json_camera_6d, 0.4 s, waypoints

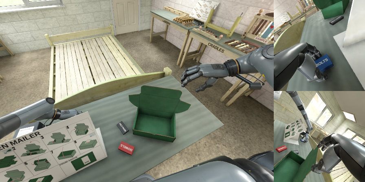R 240 -21 496, -41 56 72, -90 -38 -21, 60, tips 16 8 123, 27 85 125, 6 85 124, -16 85 121. L -400 217 756, 9 75 66, -79 45 -41, 59, tips 17 -9 123, 27 -84 125, 6 -85 124, -16 -85 121. Base. Head -15 48. Camera 1506, 0 -67 -74
{"right": {"position": [0.240, -0.021, 0.496], "rotation": [-0.160, 0.734, -0.660, -0.899, -0.385, -0.210], "gripper": 0.060, "thumb": [0.016, 0.008, 0.123], "index": [0.027, 0.085, 0.125], "middle": [0.006, 0.085, 0.124], "ring": [-0.016, 0.085, 0.121]}, "left": {"position": [-0.400, 0.217, 0.756], "rotation": [0.604, 0.488, -0.630, -0.792, 0.453, -0.409], "gripper": 0.059, "thumb": [0.017, -0.009, 0.123], "index": [0.027, -0.084, 0.125], "middle": [0.006, -0.085, 0.124], "ring": [-0.016, -0.085, 0.121]}, "base": [0.000, 0.000, 0.000], "head": [-0.260, 0.840]}

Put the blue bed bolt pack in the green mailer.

{"right": {"position": [0.240, -0.021, 0.496], "rotation": [-0.160, 0.734, -0.660, -0.899, -0.385, -0.210], "gripper": 0.060, "thumb": [0.016, 0.008, 0.123], "index": [0.027, 0.085, 0.125], "middle": [0.006, 0.084, 0.124], "ring": [-0.016, 0.085, 0.121]}, "left": {"position": [-0.400, 0.219, 0.757], "rotation": [0.604, 0.488, -0.629, -0.792, 0.451, -0.411], "gripper": 0.055, "thumb": [0.017, -0.013, 0.123], "index": [0.027, -0.081, 0.125], "middle": [0.006, -0.083, 0.124], "ring": [-0.016, -0.082, 0.121]}, "base": [0.000, 0.000, 0.000], "head": [-0.259, 0.840]}
